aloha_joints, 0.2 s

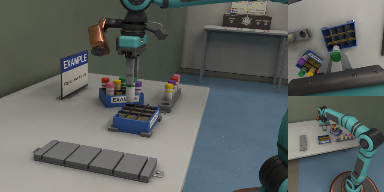R joints -11 -6 104 0 82 22, 583 104 126, -1 -1 -100, 18 98 -1, 26. Camera 492 958 342, 6 -95 -29, -100 -8 6
[-0.198, -0.106, 1.820, -0.005, 1.432, 0.384, 0.23]

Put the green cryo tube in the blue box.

[-0.204, -0.096, 1.816, -0.001, 1.424, 0.390, 0.19]
